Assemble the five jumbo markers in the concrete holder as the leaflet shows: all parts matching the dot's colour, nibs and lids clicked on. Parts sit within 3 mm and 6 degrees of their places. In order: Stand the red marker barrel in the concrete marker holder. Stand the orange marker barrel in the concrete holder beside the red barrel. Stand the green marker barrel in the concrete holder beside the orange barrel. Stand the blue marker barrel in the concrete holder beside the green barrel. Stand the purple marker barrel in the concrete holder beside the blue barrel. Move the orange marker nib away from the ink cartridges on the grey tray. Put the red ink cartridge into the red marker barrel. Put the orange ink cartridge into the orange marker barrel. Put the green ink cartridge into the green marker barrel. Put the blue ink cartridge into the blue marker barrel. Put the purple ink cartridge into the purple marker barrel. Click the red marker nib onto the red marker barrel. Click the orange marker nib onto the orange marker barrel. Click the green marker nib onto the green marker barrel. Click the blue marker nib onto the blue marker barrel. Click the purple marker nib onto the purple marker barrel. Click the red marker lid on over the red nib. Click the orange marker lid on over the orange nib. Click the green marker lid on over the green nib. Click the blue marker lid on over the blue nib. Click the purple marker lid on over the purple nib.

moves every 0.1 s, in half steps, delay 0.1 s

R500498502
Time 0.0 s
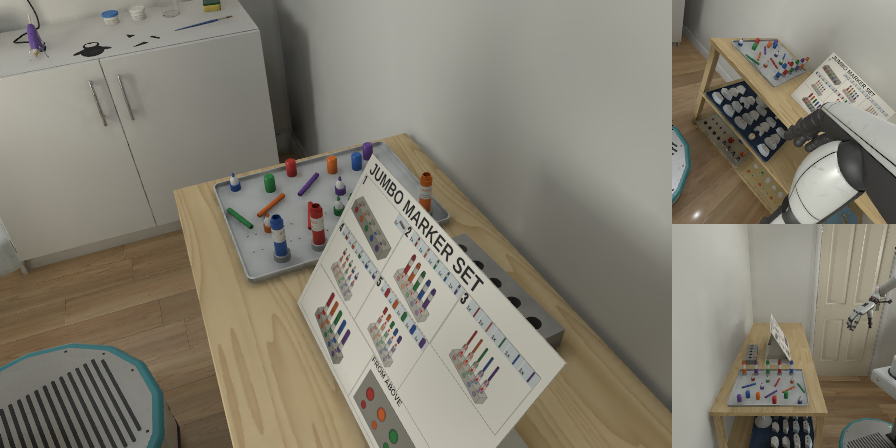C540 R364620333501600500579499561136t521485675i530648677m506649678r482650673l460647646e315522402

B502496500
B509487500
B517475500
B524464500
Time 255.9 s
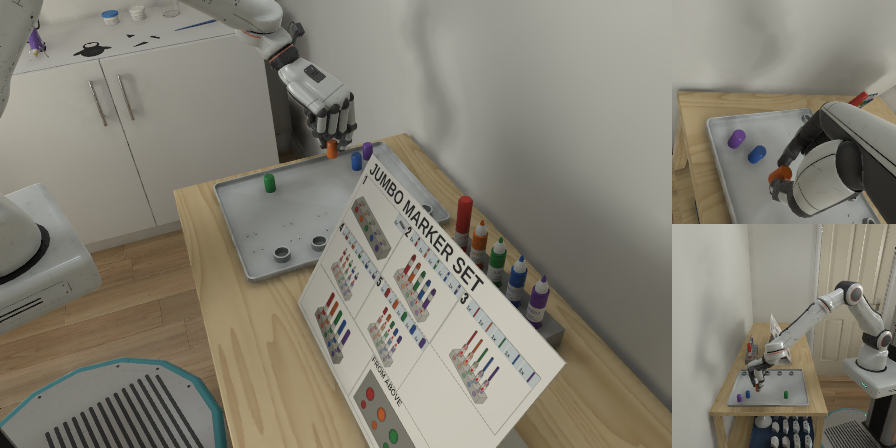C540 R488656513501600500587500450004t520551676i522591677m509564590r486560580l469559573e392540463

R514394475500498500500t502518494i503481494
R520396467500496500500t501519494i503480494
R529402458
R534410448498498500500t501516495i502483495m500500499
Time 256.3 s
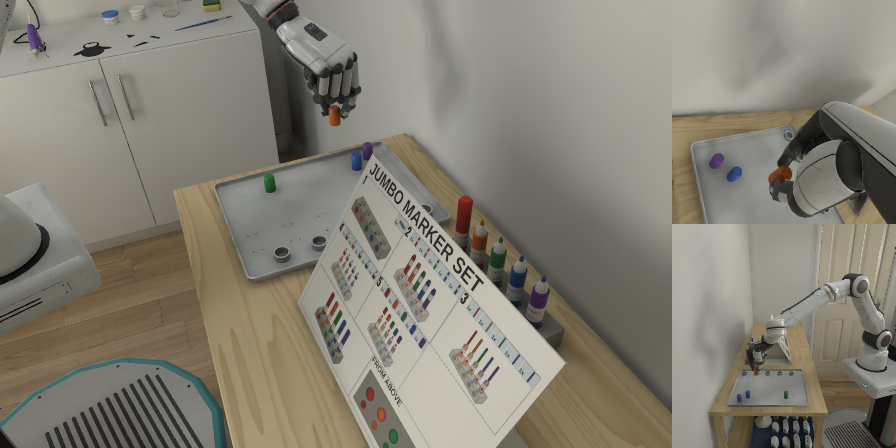C540 R491633508501600500588499452005t520551676i522590677m509564589r486561580l469559572e387533455

R541426439498498500500t502518494i503481494
R547434429500496500500t502520493i503480494
R552450422
R556462414500498498500
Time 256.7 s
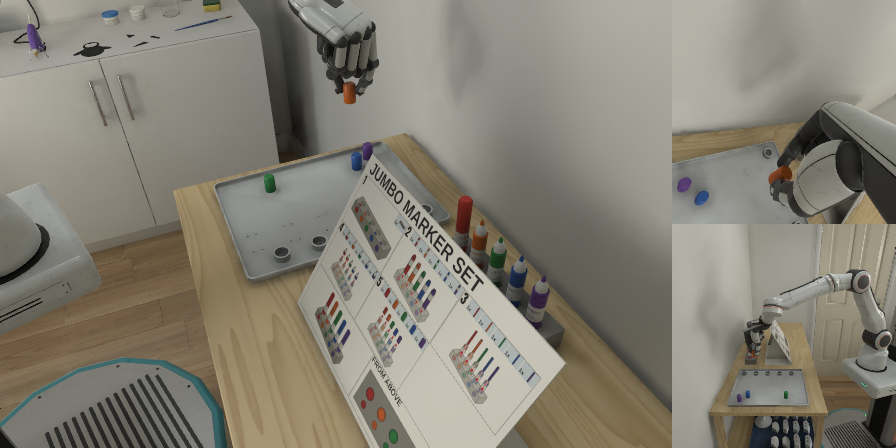C540 R500616496501600500589499454005t518551676i523590677m509564589r486561579l469559572e386529447

R556478412500498498500
R557490412500498498500
R559500410498498498500
R559508408498496498500
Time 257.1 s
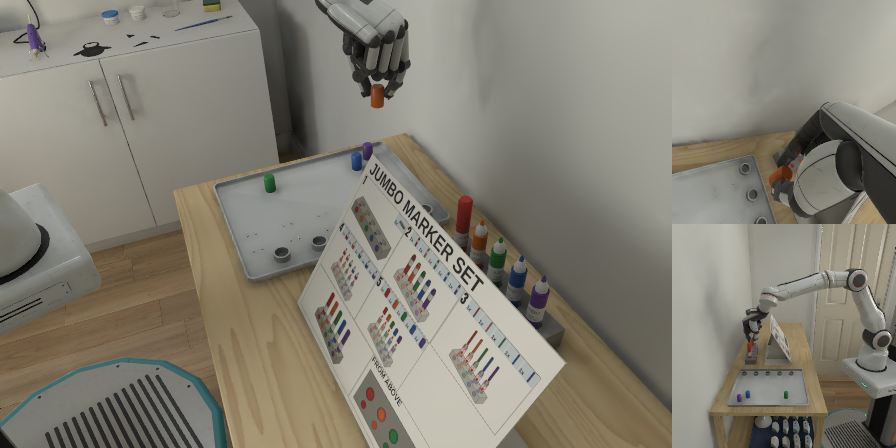C540 R513611477501600500590499456004t517551676i523590677m509564588r486561579l469559572e390529441

R559516410
R556522414500498496500
R554528414500498496500
R554530416500498496500
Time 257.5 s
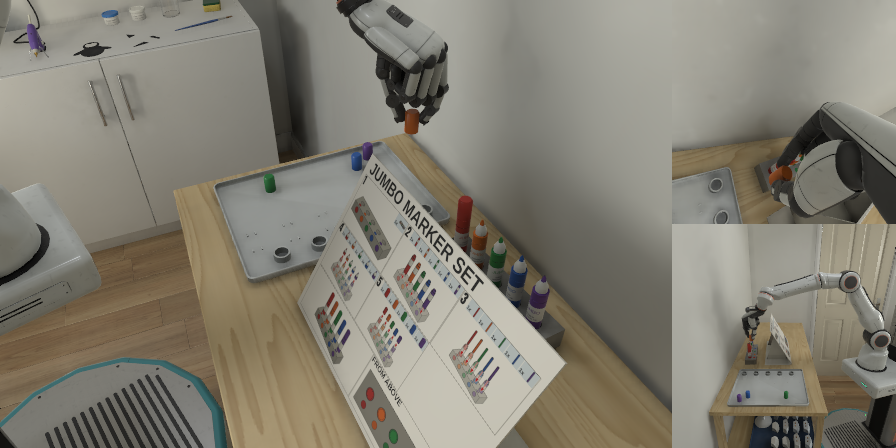C540 R526614457501600500591499458004t517551676i523590677m509564588r486561579l469559572e397531436

R554534416500498496500
R554538416
R552542420500498498500
R550542423
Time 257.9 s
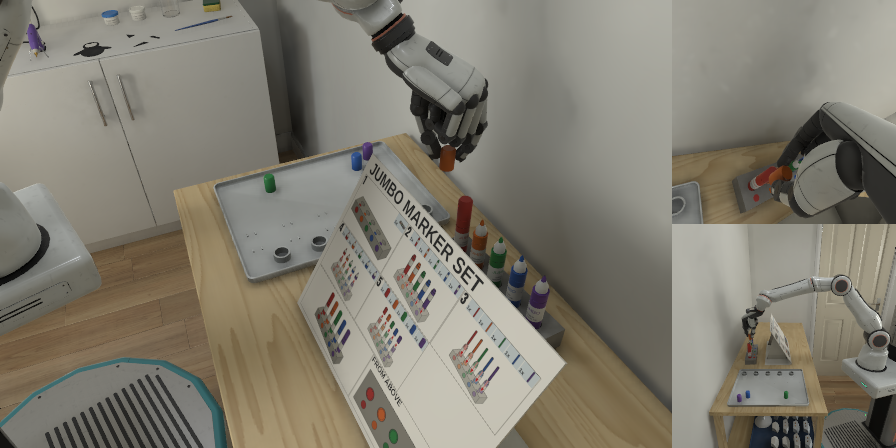C540 R539622439502600500592499460004t517551676i523590677m509564588r486561579l469559572e406537430

R543536435
R532530448498500496500
R518524471
R505518492500500496500
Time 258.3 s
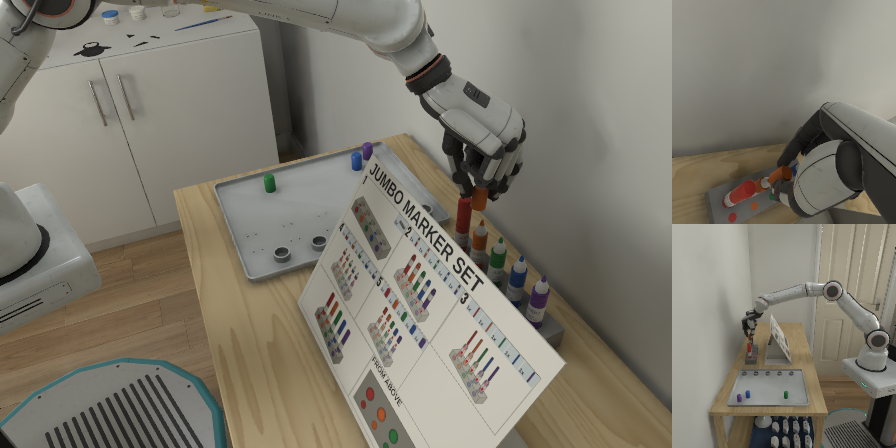C540 R549630424501600500592499461004t517551676i523590677m509564588r486561579l469559572e414545425

hold
R498502502
hold
hold
